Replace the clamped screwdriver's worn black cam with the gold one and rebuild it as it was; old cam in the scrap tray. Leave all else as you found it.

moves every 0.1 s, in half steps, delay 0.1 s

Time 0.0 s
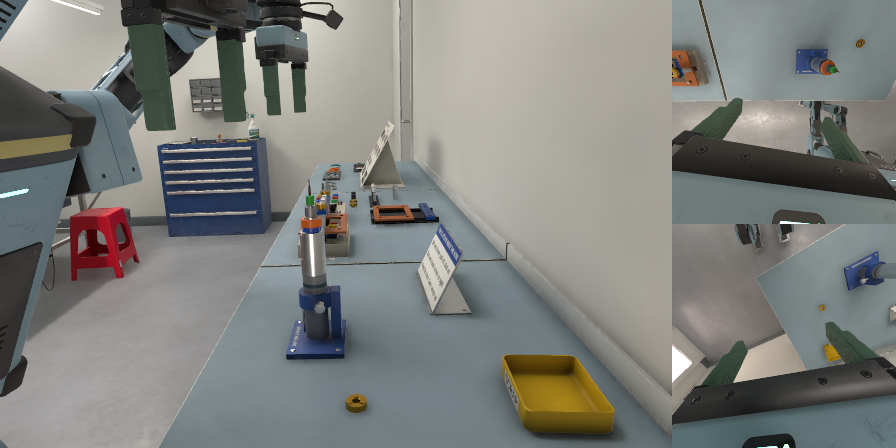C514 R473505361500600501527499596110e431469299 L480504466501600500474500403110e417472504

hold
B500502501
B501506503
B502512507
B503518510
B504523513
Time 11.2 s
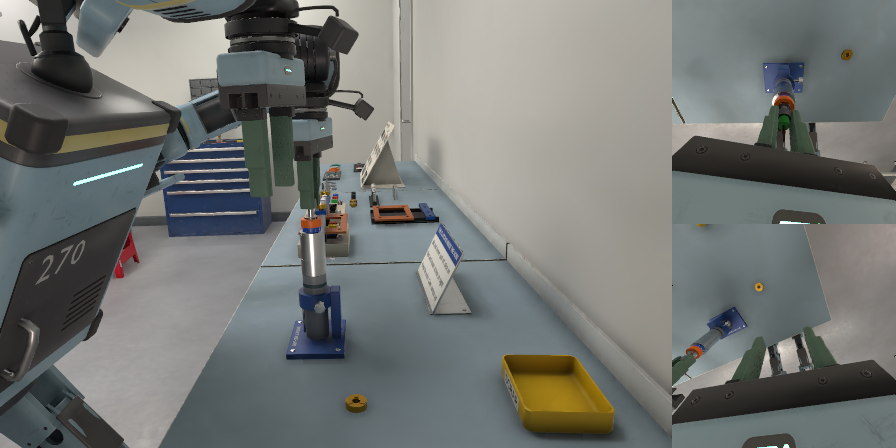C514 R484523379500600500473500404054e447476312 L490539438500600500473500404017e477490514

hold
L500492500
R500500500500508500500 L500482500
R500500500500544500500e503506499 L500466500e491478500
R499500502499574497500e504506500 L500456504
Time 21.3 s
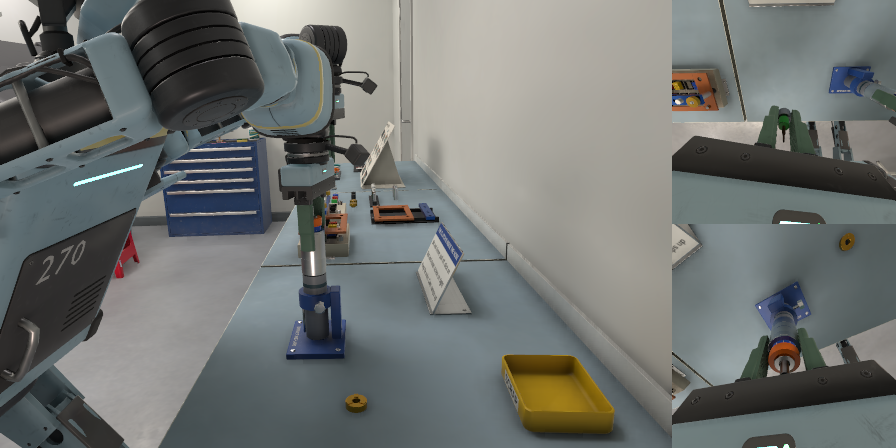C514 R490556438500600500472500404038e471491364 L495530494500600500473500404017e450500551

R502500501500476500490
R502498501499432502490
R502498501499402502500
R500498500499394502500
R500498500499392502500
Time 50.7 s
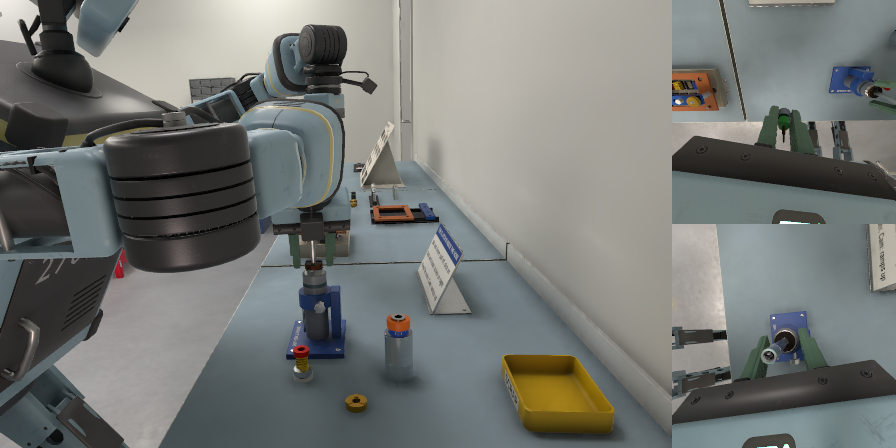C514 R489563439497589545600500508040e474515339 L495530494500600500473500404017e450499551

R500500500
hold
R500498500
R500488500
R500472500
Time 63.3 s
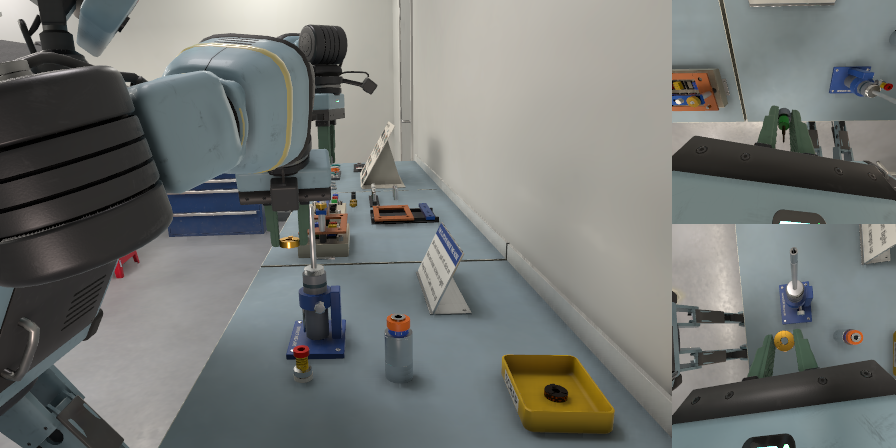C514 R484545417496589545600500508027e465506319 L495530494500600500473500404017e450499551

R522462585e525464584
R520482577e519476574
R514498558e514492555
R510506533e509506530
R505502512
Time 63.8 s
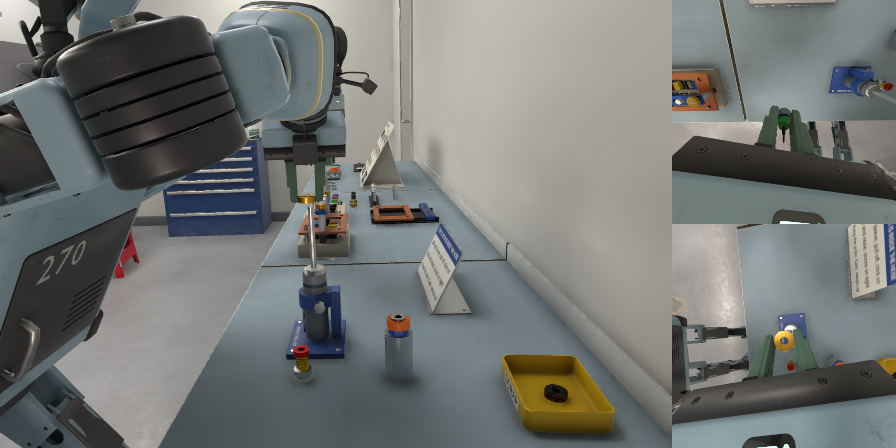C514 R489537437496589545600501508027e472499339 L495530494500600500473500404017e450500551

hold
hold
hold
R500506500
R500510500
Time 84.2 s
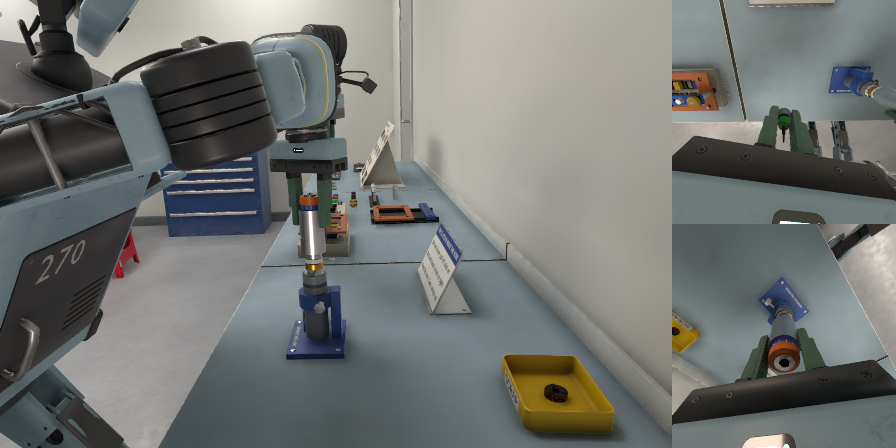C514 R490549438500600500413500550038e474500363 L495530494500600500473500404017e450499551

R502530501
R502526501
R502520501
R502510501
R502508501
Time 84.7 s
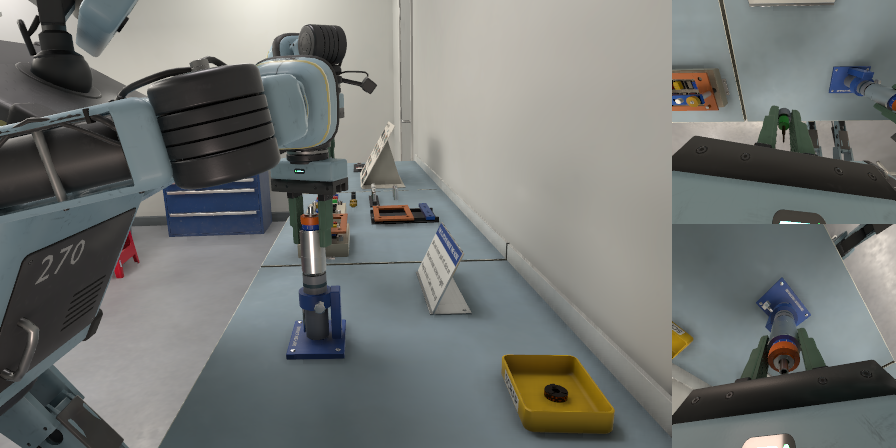C514 R490555438500600500413500549038e475504363 L495530494500600500473500404017e450499551

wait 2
R502508501499548497500
R504508500499594497500
R504508500499610497500
R505508498499612497500e497486501
R504508497499612497500e496482498
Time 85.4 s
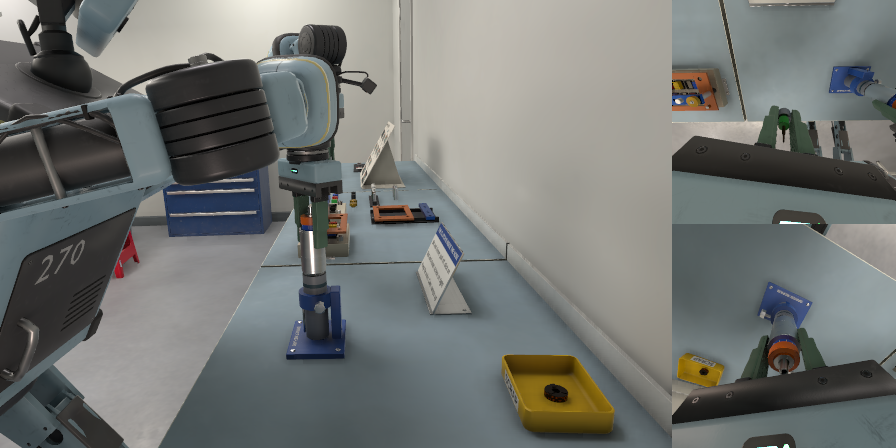C514 R490555438499600500452499588038e475503363 L495530494500600500474500404017e450499551

R504508497499612497500
R505508496499612497500
R505508496498612499500
R503508495496614498500
R503508495496614498500
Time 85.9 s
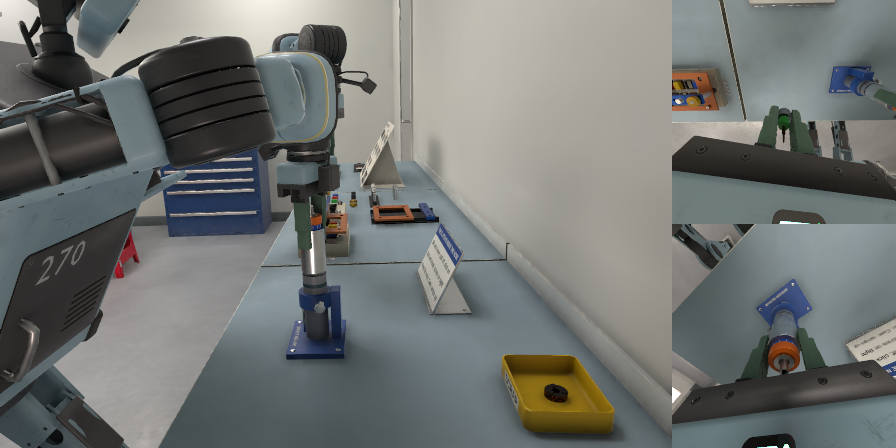C514 R490555438499600501551500586038e474499362 L495530494500600500474500404017e450500551

R501508494498612499500e495478502
R501508494498612499500
R501510494498612499500
R499510493496614498500
R498510495498614499500
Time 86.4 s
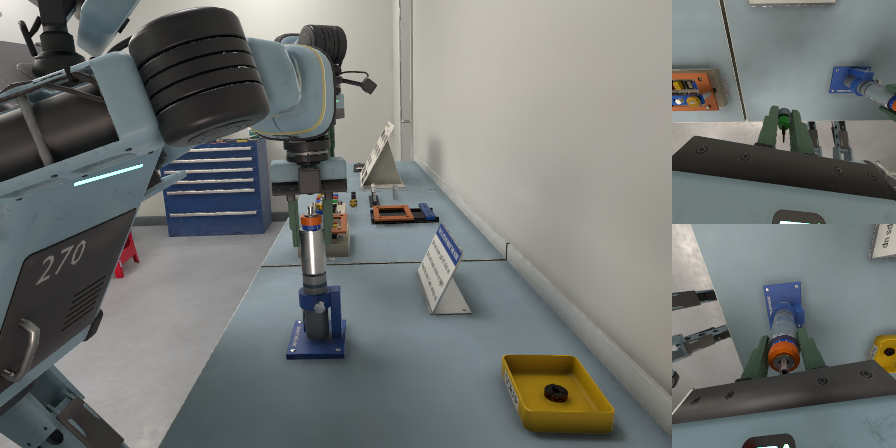C514 R490555438500600501600500499038e472494363 L495530494500600500473500404017e450500551

R498510495498612499500
R498510495498612499500
R497510496498612499500e490474506
R497510496498612499500e489472512
R497510496497612501500e489474512
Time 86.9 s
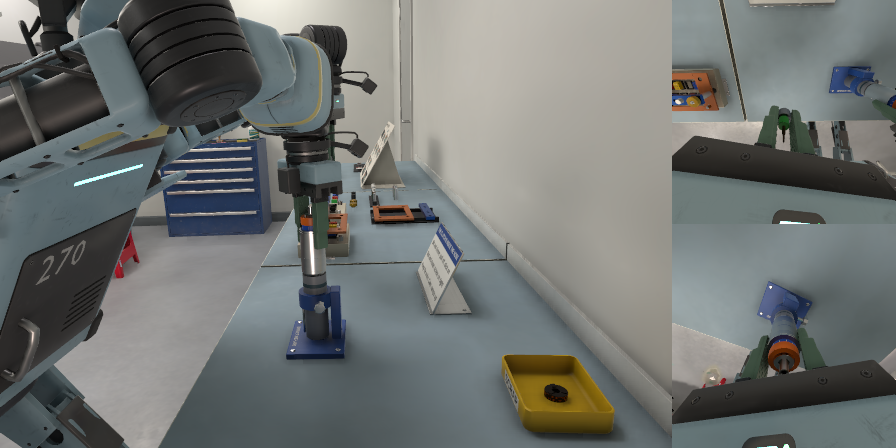C514 R490555438500600501549501413038e470489364 L495530494500600500473500404017e450499551

R496510498497612501500
R496510498498612499500
R498510499498612499500
R498510499497612501500
R498510499498612499500
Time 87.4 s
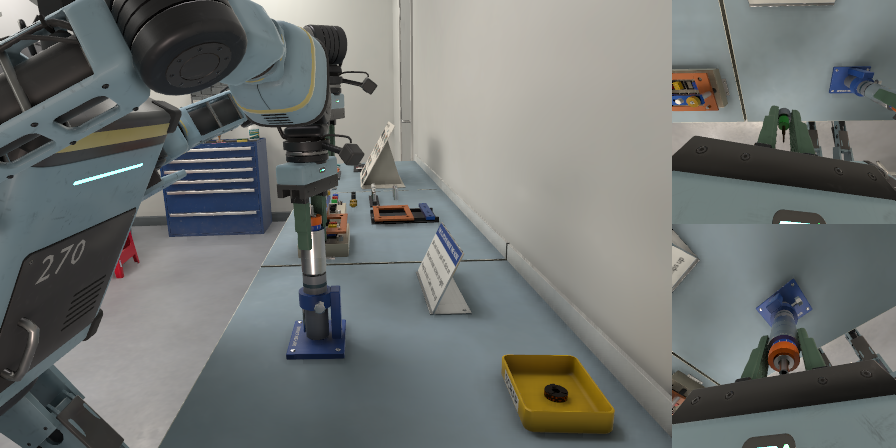C514 R490555438500600501449501414038e467481366 L495530494500600500473500404017e450499551

R500510500498604499510
R500510500498566499508
R500504500498524499500
R497500501500504500500
R500500500500492500500
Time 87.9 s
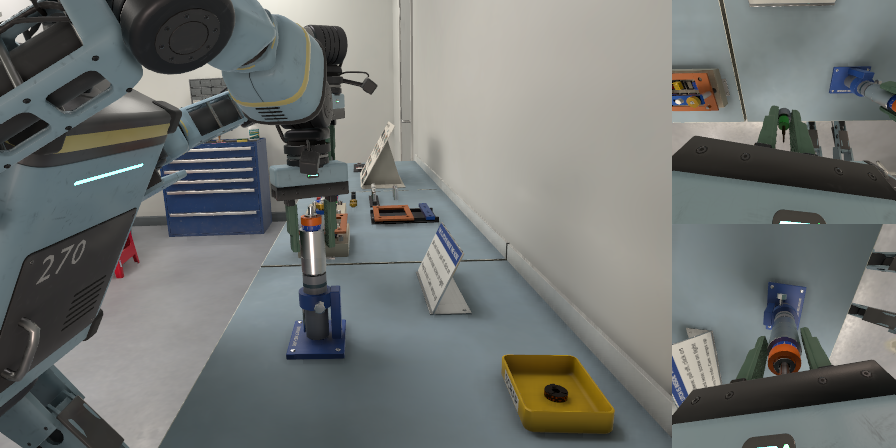C514 R490557438500600500405500468046e464477369 L495530494500600500474500404017e450499551

R500500500500454500500
R500500500499412502500
R499500497499392502500
R499498497502390501500e513522484
R498500499502390501500
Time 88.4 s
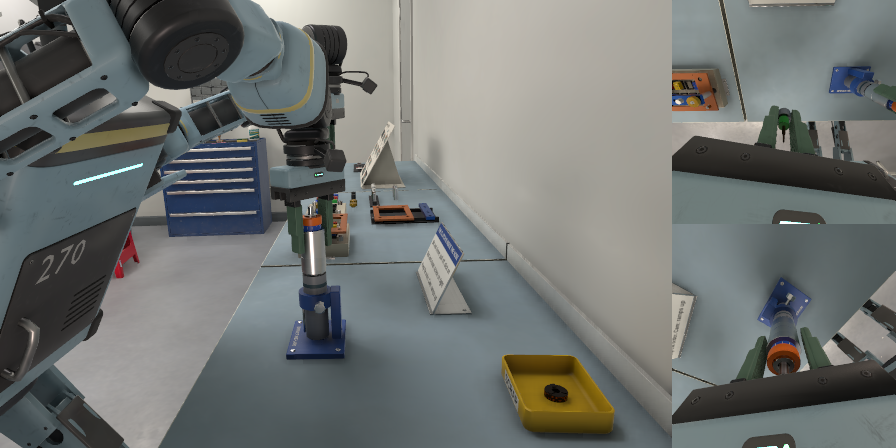C514 R489557438500600500436500423046e467481367 L495530494500600500473500404017e450499551

R500500500500390500500
R501500498499390502500
R501500498499390502500
R501500498500388500500
R501500498500388500500e507518495
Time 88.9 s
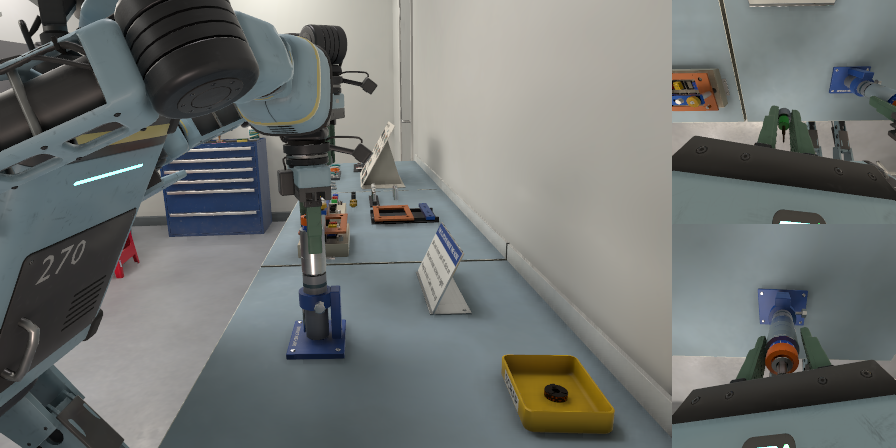C514 R489557437500600500533500406046e470489364 L495530494500600500474500404017e450499551

R500500500499390502500
R502500501499390502500
R503502499502390501500
R503500499502388501500
R500500500499388502500e504516500
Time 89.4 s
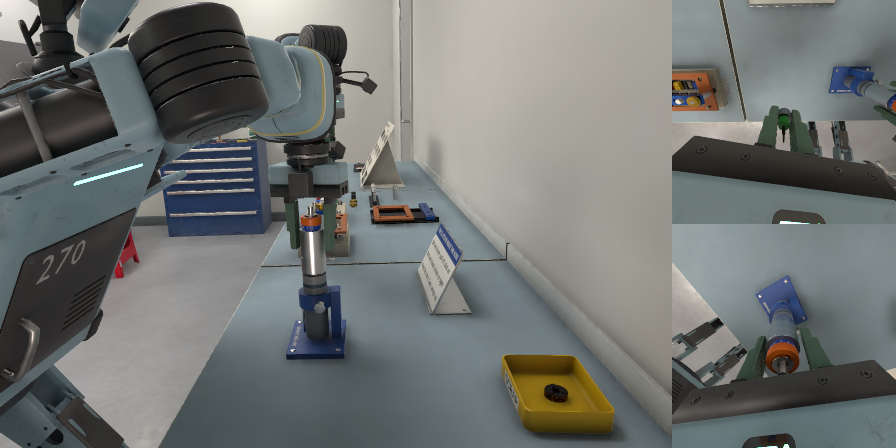C514 R490557437500600500598500482046e473495363 L495530494500600500473500404017e450499551

R502500501499390502500
R501500503500390500500
R502500501500388500500
R500500500499388502500e503514499
R500500500499390502500
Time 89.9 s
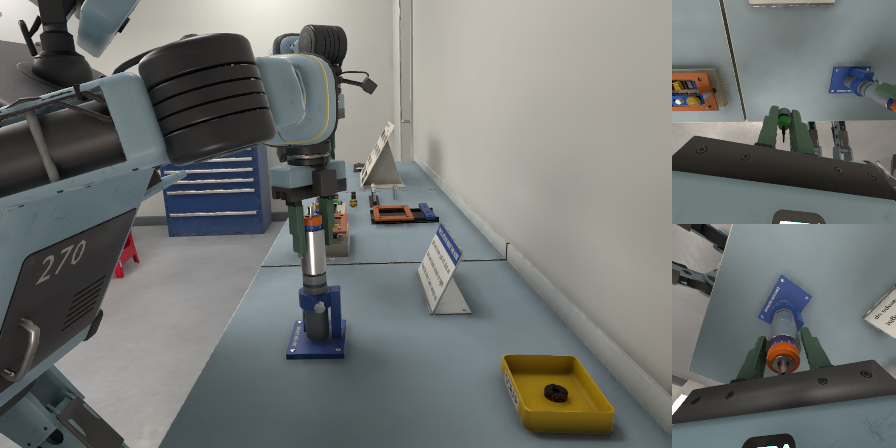C514 R490557437500600500565500576046e474500362 L495530494500600500473500404017e450499551

R499500502500390500500
R501500503500398500500
R502502501499436502500e500500504
R499500502499476502500
R499498502500496500500
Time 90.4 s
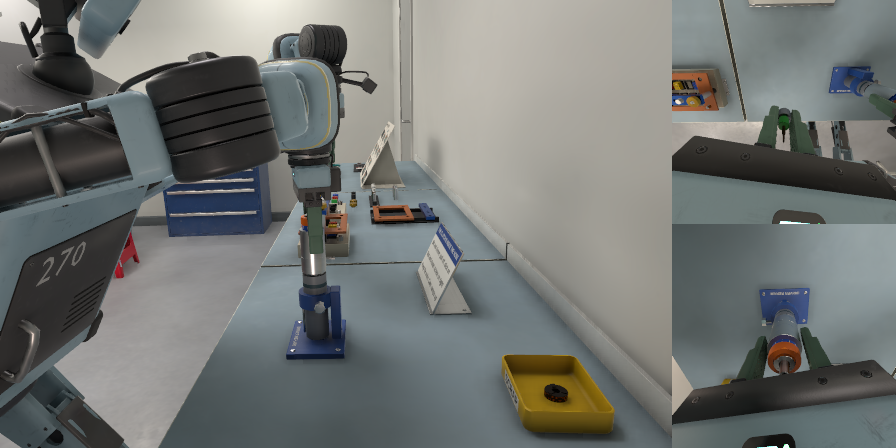C514 R490557437500600500481500598046e474503363 L495530494500600500474500404017e450500551

R500500500500500500460
R500500500500502500460
R500500500500502500460
hold
R501500498500508500500
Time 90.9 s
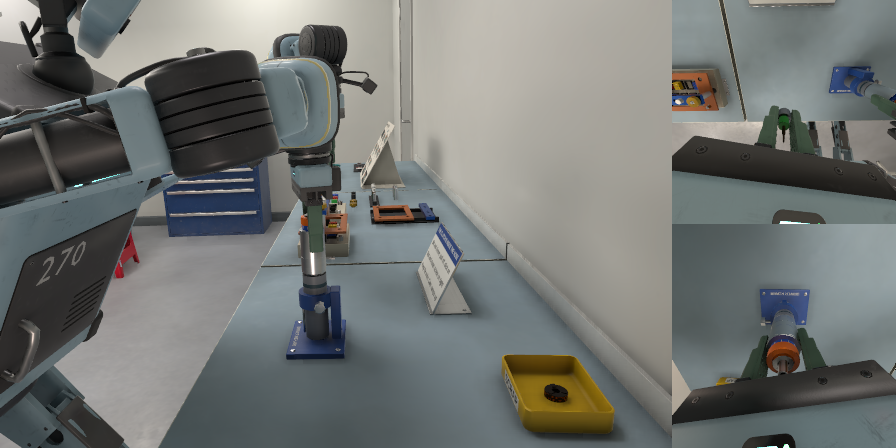C514 R490557438500600500479500598038e474502363 L495530494500600500473500404017e450500551

R499500497500546500500
R499500497499588497500
R499502497499606497500
R499502497498610499500
R499502497498610499500
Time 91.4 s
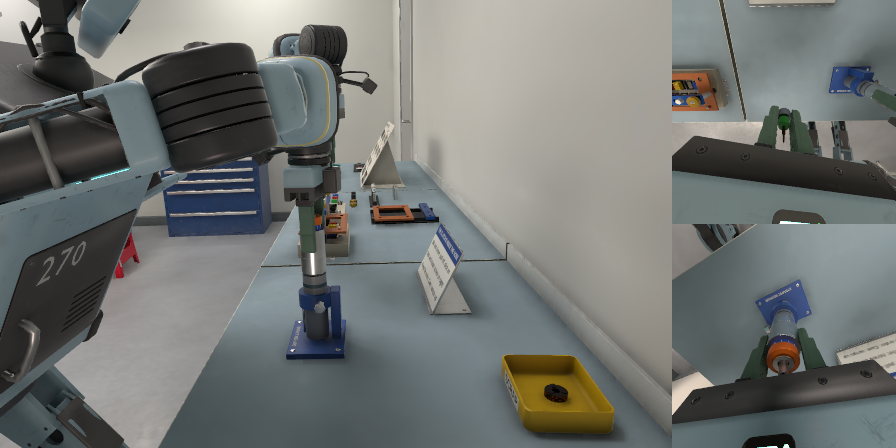C514 R490557437500600500533500594038e474501362 L495530494500600500473500404017e450500551

R499502497498612499500
R499502497498612499500
R499502497499610497500e495478502
R498502499499610497500
R498502499499610497500
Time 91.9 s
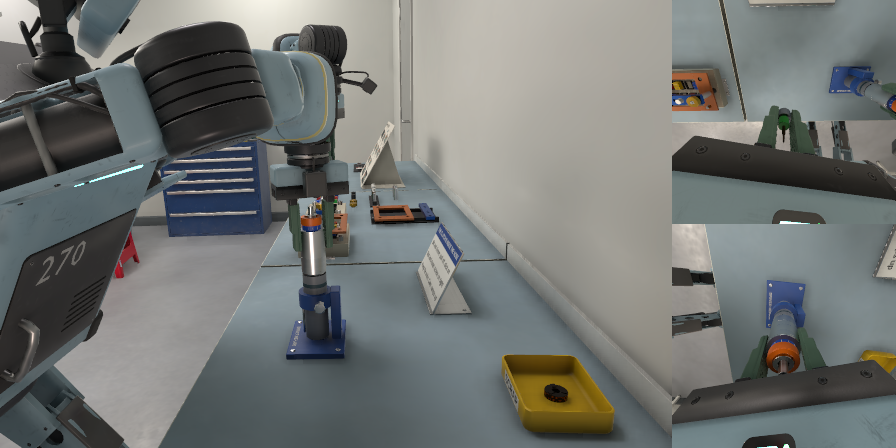C514 R490557437500600500598500519038e473496362 L495530494500600500474500404017e450499551

R500502500499612497500
R500502500499612497500e492476507
R500502500499612497500
R500502500499612497500
R500502500499610497500
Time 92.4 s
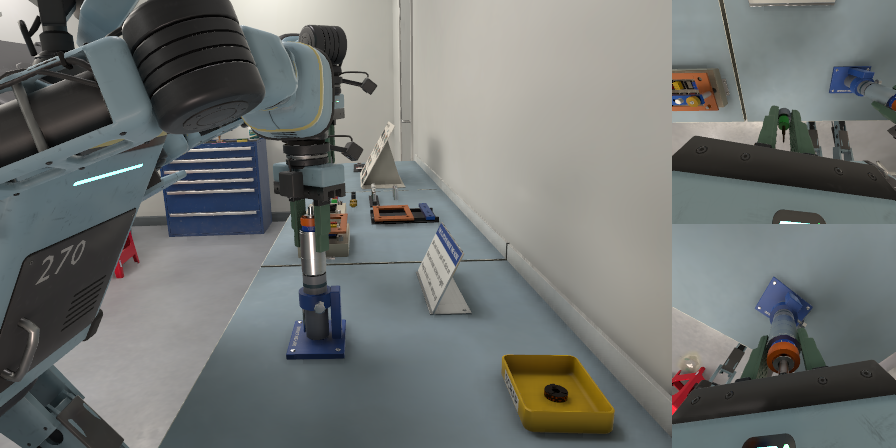C514 R489557437499600501565501424038e471491363 L495530494500600500474500404017e450500551

R502502501499610497500e487470511
R503502499496612498500
R503502499496612498500
R503502499496612498500
R503502499496610498500
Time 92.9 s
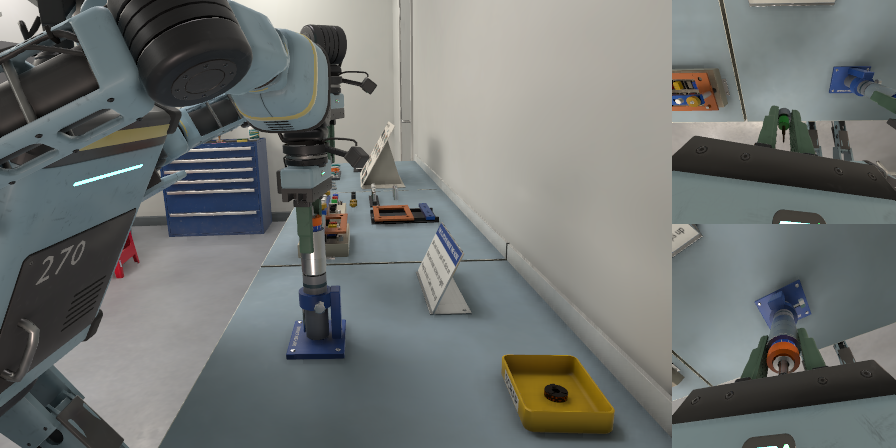C514 R489557438500600501467501406038e468484366 L495530494500600500474500404017e450500551

R504502497496610498500
R504502497498602499500
R504502497498564499500
R502502496498524499500
hold
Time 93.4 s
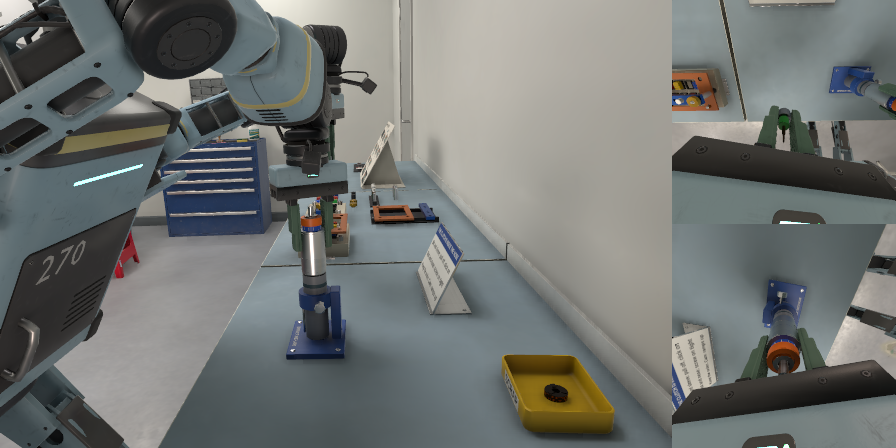C514 R489557438500600501406500467038e465478369 L495530494500600500474500404017e450500551

hold
R502502496498498499510
R502502496498498499508
hold
hold
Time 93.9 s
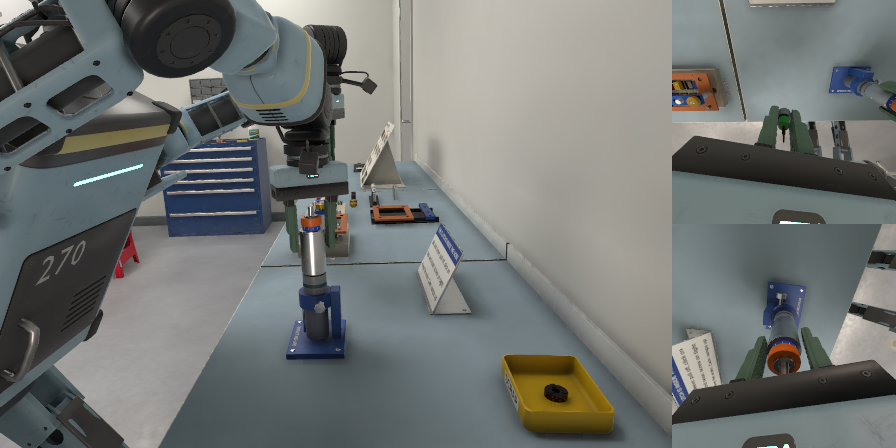C514 R490557438500600500405500469046e465478369 L495530494500600500473500404017e450500551

R499500502500492500500
R499500502499454502500
R498500499499412502500e511518492
R498500499500392500500
R498500499500390500500
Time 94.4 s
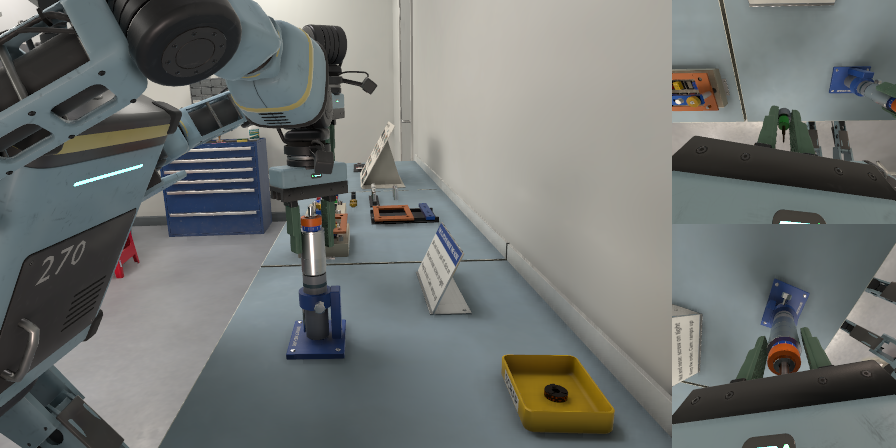C514 R489557438500600500421500438046e466480368 L495530494500600500473500404017e450500551

R501500498499390502500
R501500498499390502500
R501500498500390500500
R499500497500390500500
R501500498499388502500e508520493
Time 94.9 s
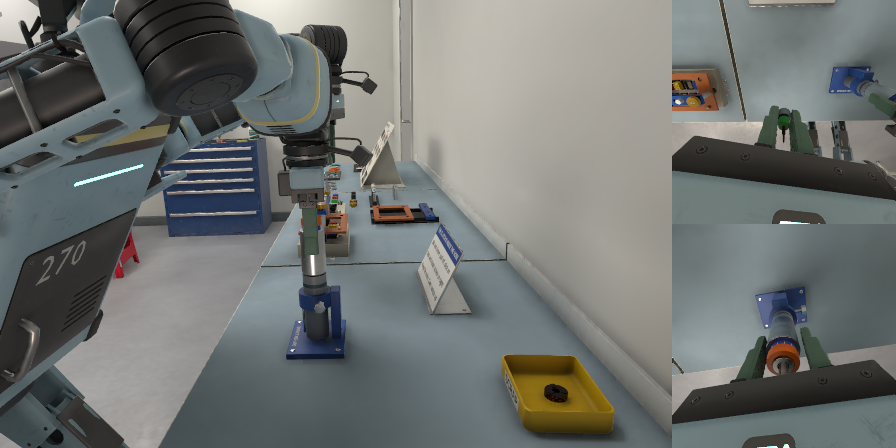C514 R489557437500600500513500401046e470488365 L495530494500600500473500404017e450500551

R500500500499388502500
R500500500501390503500
R503500499501390503500
R503500499500390500500
R502500501500390500500e504514497
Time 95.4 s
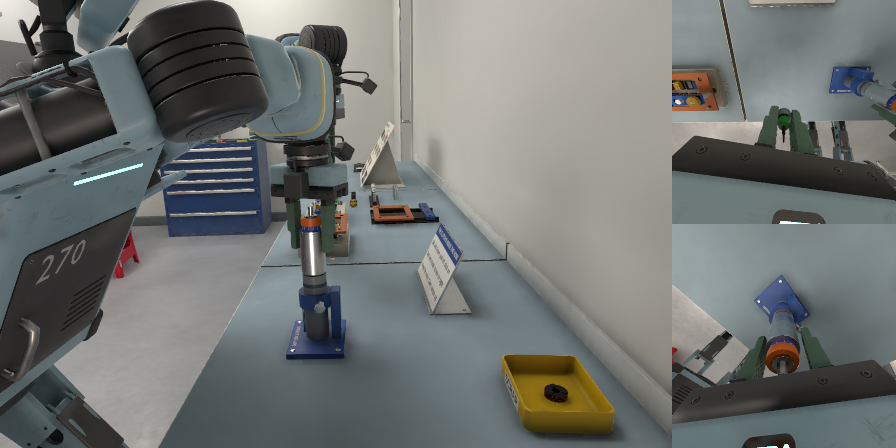C514 R490557437500600500593500462046e472494363 L495530494500600500473500404017e450499551

R502500501499390502500
R502500501499390502500
R500500500500388500500
R500500500500390500500
R499500502499390502500e503510504
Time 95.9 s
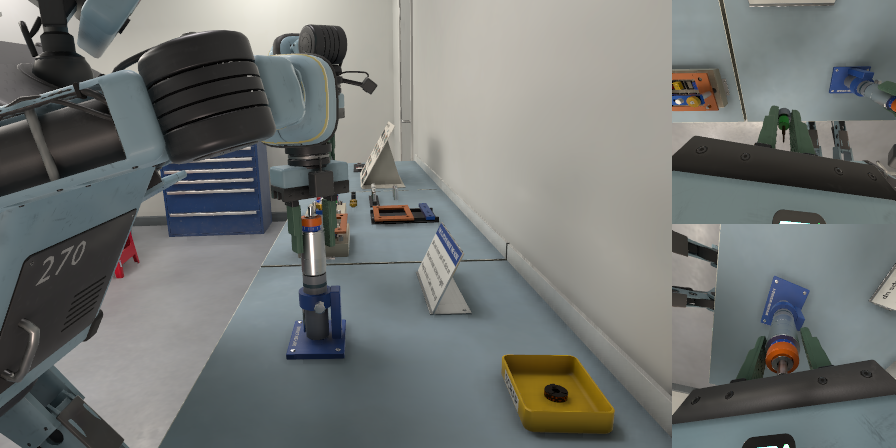C514 R490557437500600500579500561046e474499362 L495530494500600500474500404017e450500551

R501500503499390502500
R501500503499390502500
R500502500499396502500
R500500500500436500500
R500500500500478500500
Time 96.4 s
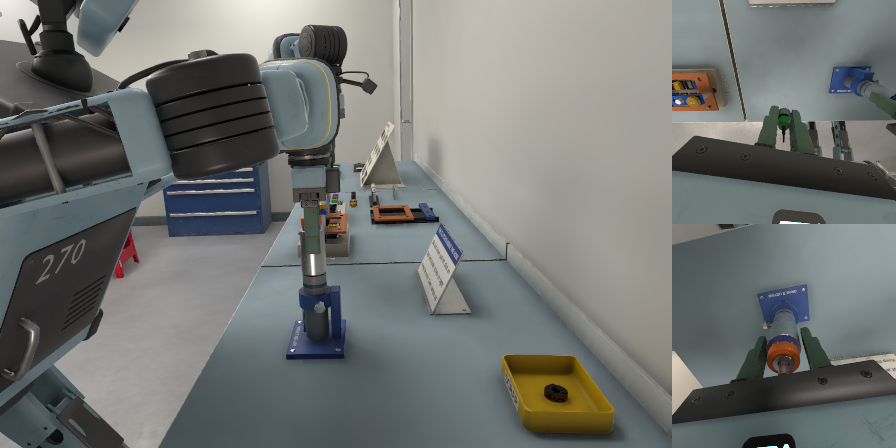C514 R490557437500600500489501599046e475503363 L495530494500600500473500404017e450499551

R500500500500496500500
R500500500500500500460
R500500500500500500460
R500500500500500500460
R501500498500500500490
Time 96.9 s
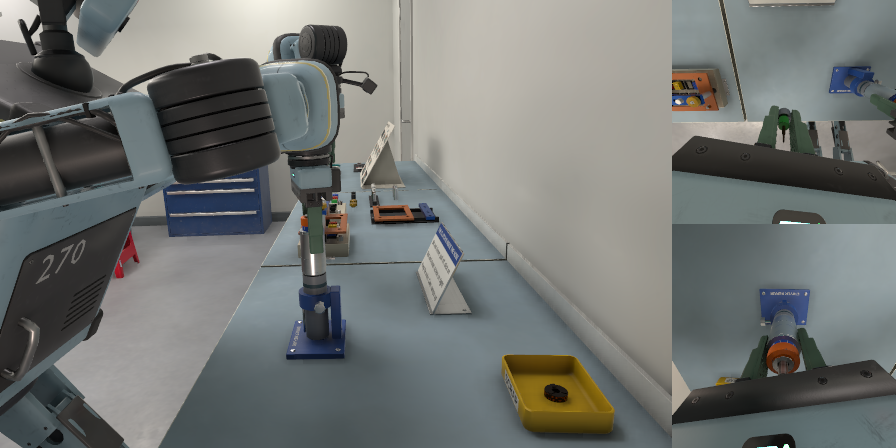C514 R490557438500600500479500598038e475503363 L495530494500600500474500404017e450499551

R501500498500508500490
R501500498500548500490
R501500498500588500500e496484498
R499500497500608500500
R499500497501610498500
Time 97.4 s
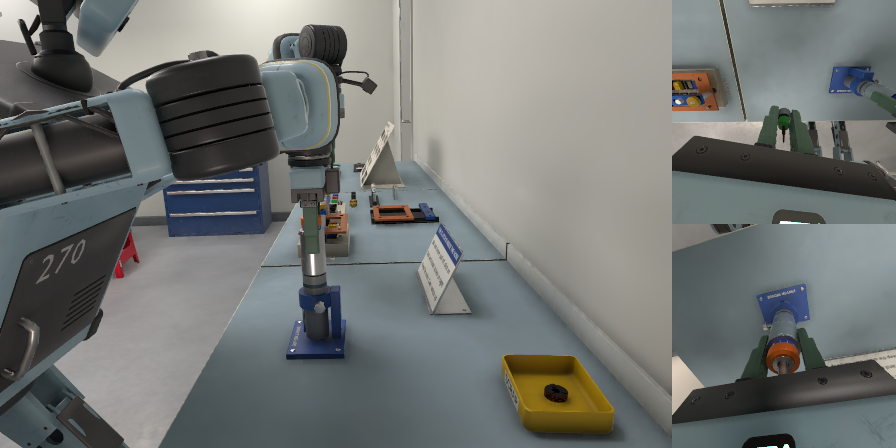C514 R490557438500600500513500599038e474502363 L495530494500600500474500404017e450499551

R499500497499610497500
R499500497499610497500
R499500497499610497500e495480504
R498500499499612497500
R498500499499612497500
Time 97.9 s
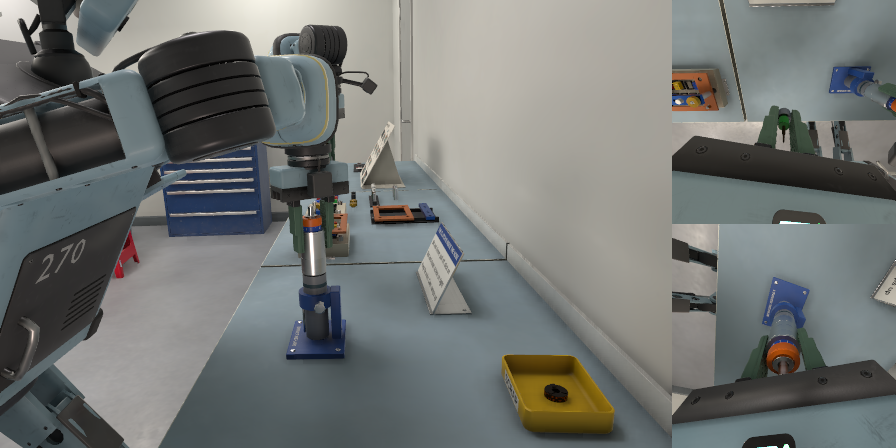C514 R490557437500600500592500539038e474498362 L495530494500600500474500404017e450499551

R500500500499610497500
R500500500499610497500e493476505
R500500500499610497500
R500500500499610497500
R500500500497612496500
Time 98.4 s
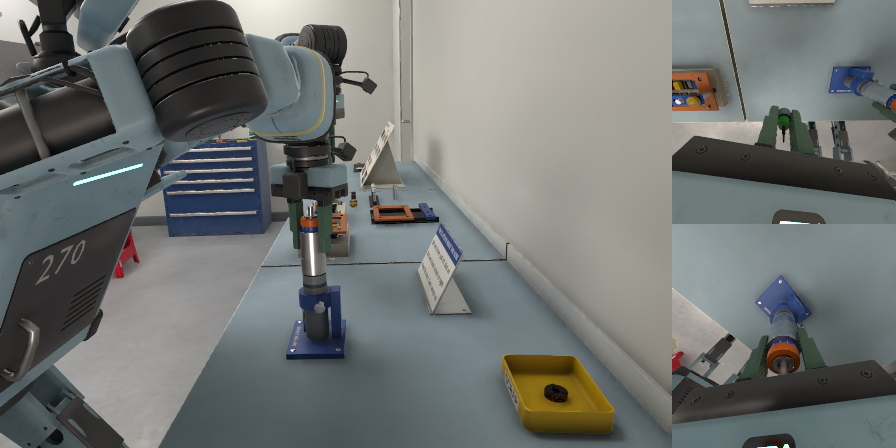C514 R489557437499600501580501440038e472493363 L495530494500600500474500404017e450499551

R502500501496612498500e488470514
R502500501496610498500
R502500501496610498500
R503500499496612498500
R503500499496612498500
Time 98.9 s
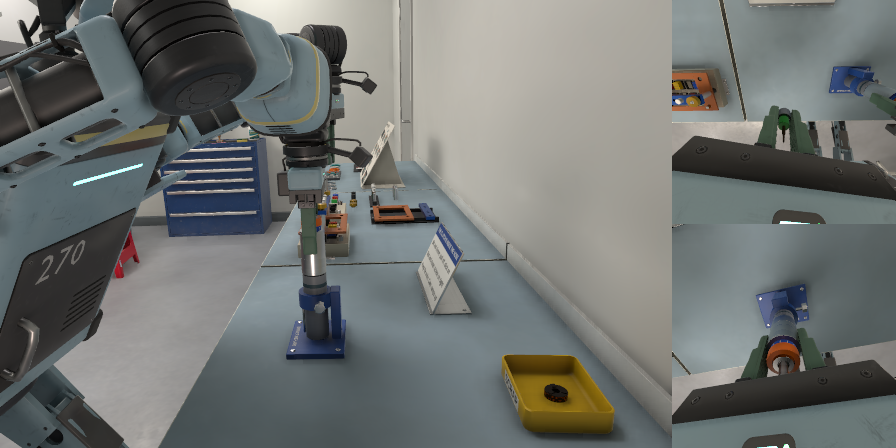C514 R489557438499600501488501401038e469486365 L495530494500600500473500404017e450499551

R503500499496610498500
R503502499496610498500
R503502499496604498510
R504500497496564498508
R503500499498522499500
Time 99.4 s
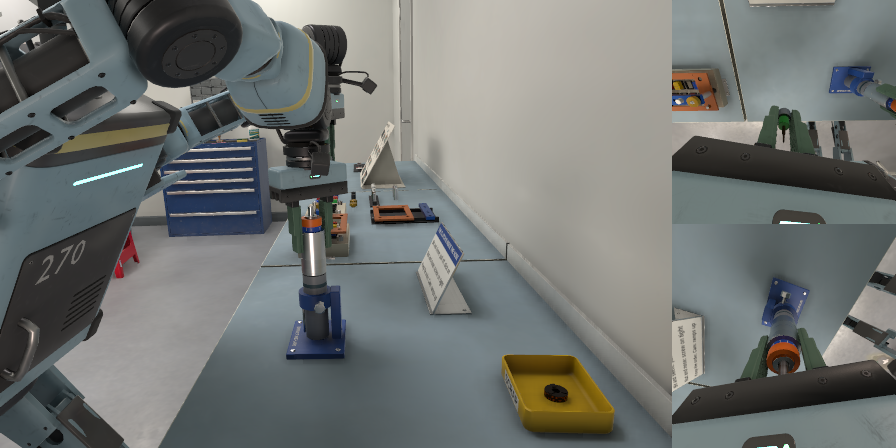C514 R490557438500600500406500465048e465479369 L495530494500600500473500404017e450499551

hold
R497500501499492502500
R497500501499454502500e504506497
R498500499500412500500
R498500499500392500500
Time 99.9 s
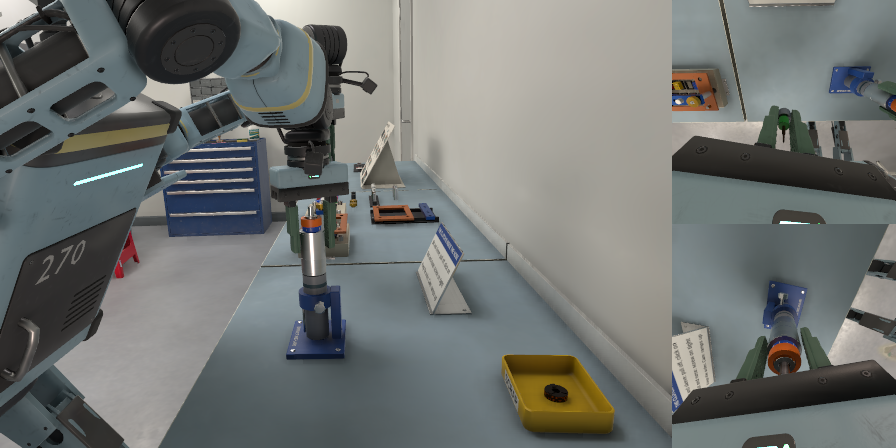C514 R490557438500600500411500455046e466480369 L495530494500600500473500404017e450499551

R499500497499390502500
R501500498499390502500
R500500500500390500500
R498500499502388501500
R499500497499390502500e508520493
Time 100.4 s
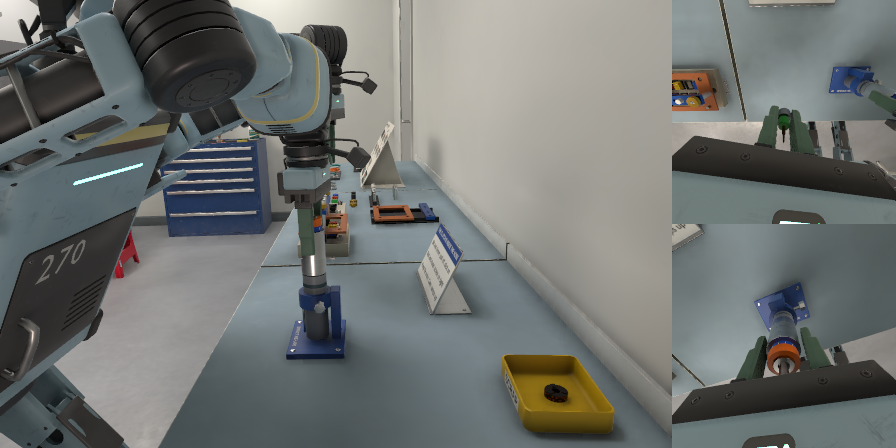C514 R489557438500600500493500400046e470487365 L495530494500600500473500404017e450499551

R501500498499390502500
R502500501500390500500
R503500499500390500500
R501500498499388502500
R501500498499388502500e505516496
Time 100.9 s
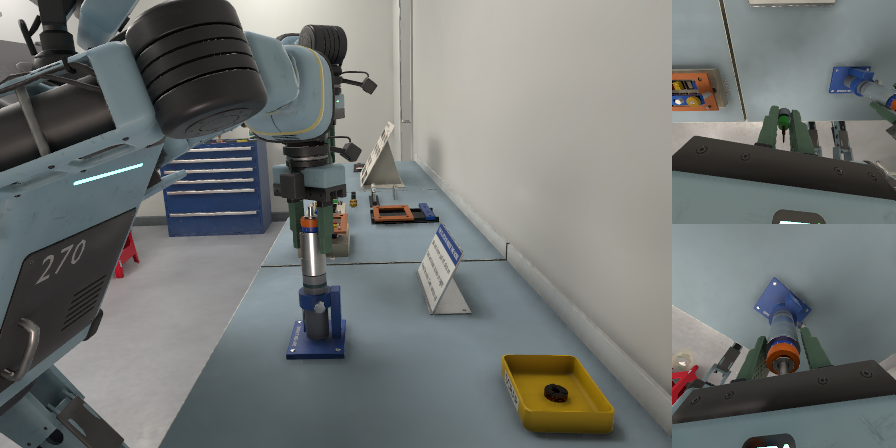C514 R490557437501600500582499443046e472493363 L495530494500600500474500404017e450499551

R502500501501390503500
R502498501499390502500
R502500501500390500500
R502500501500388500500
R502502501499390502500e502512496
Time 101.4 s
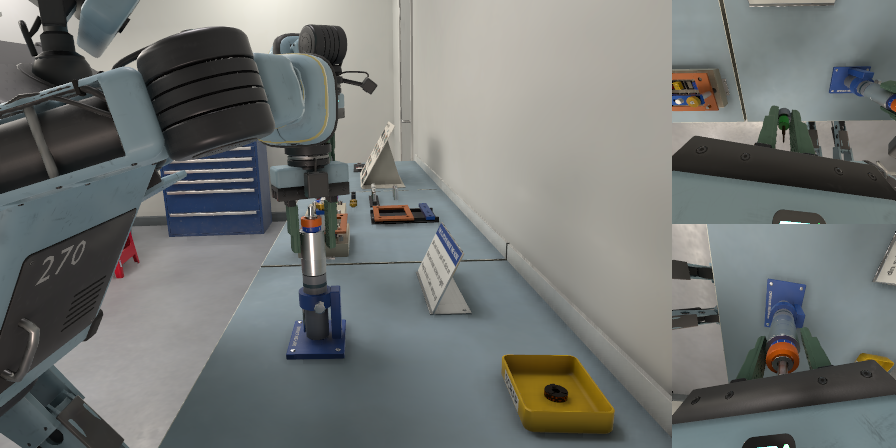C514 R490557437500600500590500543046e474499363 L495530494500600500474500404017e450499551

R502500501499390502500
R499500502499390502500
R499500502499388502500
R499500502500390500500
R499500502502390501500e504508502
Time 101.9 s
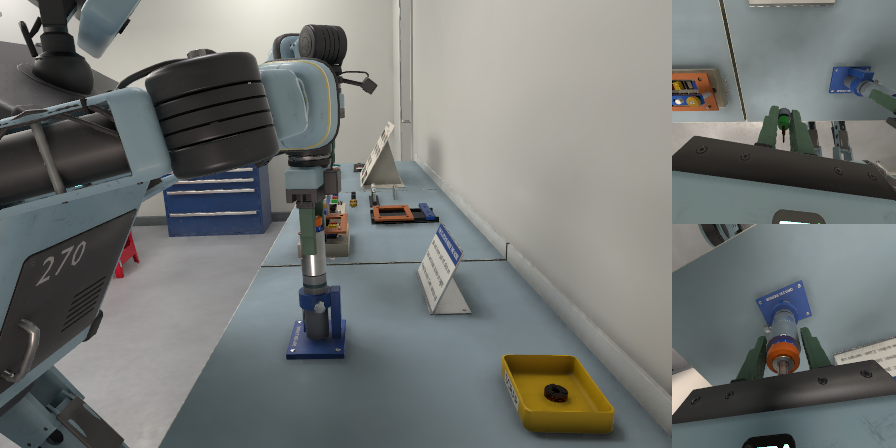C514 R490557437500600500508500600046e475503363 L495530494500600500474500404017e450500551

R499500502499396502500
R500500500499434502500
hold
R500500500500498500500
hold
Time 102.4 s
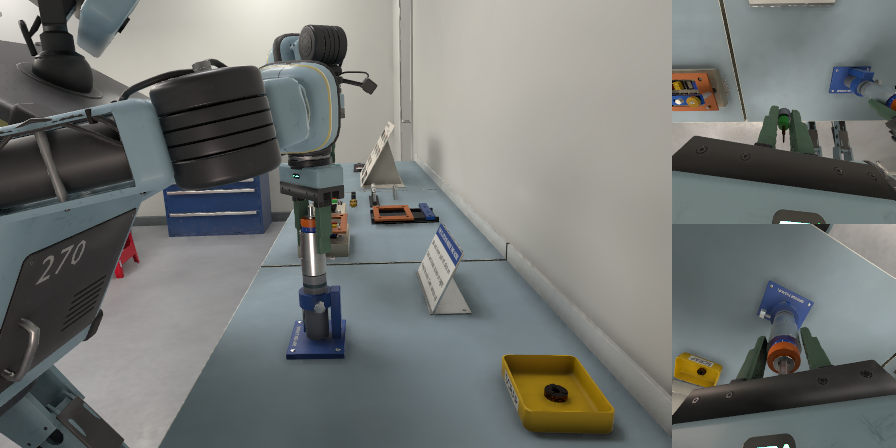C514 R490557438500600500441500581046e475505363 L495530494500600500473500404017e450499551

R500500500500500500460
R500500500500500500460
R501500498500500500462
hold
R501500498500508500500
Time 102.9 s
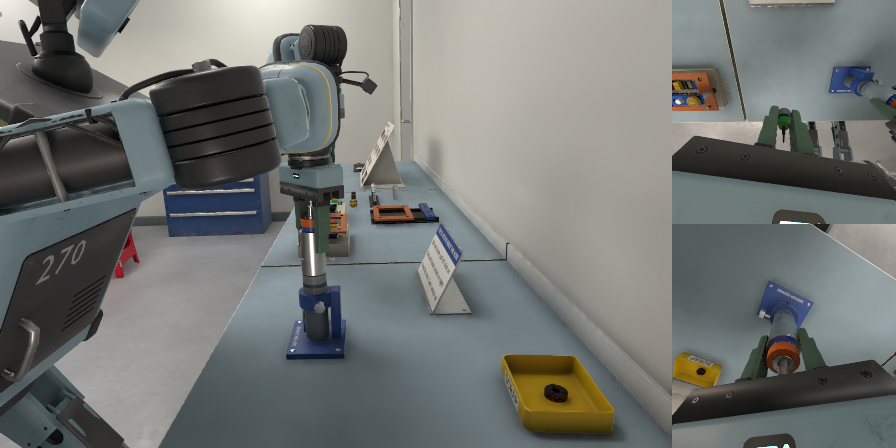C514 R490557438500600500441500581038e475505363 L495530494500600500474500404017e450499551

R501500498501546498500
R501500498499588497500
R501500498499606497500
R501500498499612497500e496484498
R501500498499610497500
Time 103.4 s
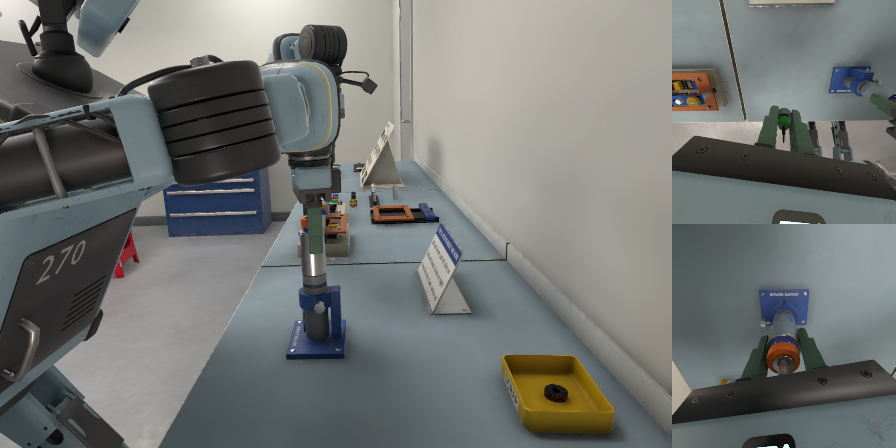C514 R490557438500600500492500600038e475504363 L495530494500600500473500404017e450499551

R501500498498610499500
R501500498498610499500
R499500497499610497500e496480500
R499500497498612499500
R500500500498612499500
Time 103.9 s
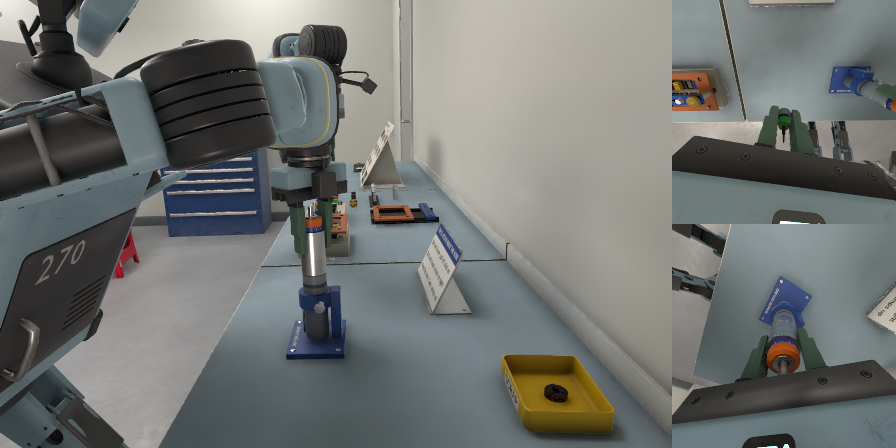C514 R490557437500600500582500557038e474500362 L495530494500600500473500404017e450499551

R500500500499612497500
R500500500499612497500e494478503
R500502500499610497500
R500502500499610497500
R500502500499612497500e491472509
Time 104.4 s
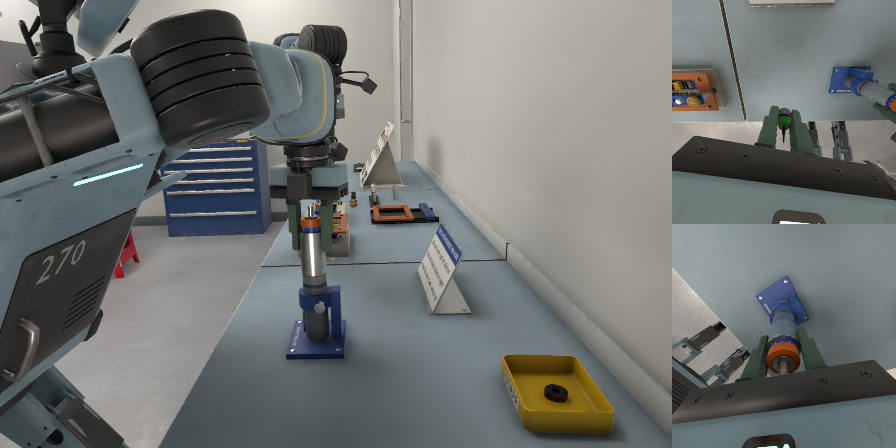C514 R489557437500600500591501457038e473495363 L495530494500600500474500404017e450499551

R500502500499610497500
R502502501499612497500
R502502501498612499500
R502502501496610498500
R502502501496610498500
